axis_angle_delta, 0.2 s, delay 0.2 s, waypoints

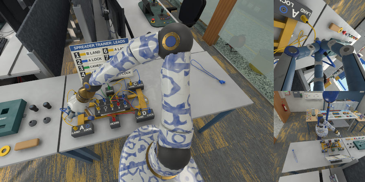R 338 390 1013, -5 63 -78, -5 77 63, 6, tips 0 -8 145, 12 5 146, -11 4 146. Base. Camera 11 135 1584, 56 -13 -81, -23 -97 0

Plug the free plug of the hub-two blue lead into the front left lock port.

position: 0.3 -3.1 -7.0; rotation: -0.02 0.53 0.85 0.3; gripper: 0.0; thumb: 0.0 0.2 -0.1; index: -2.0 -0.4 -1.1; middle: 1.9 -0.4 -1.1
base: 0.0 0.0 0.0
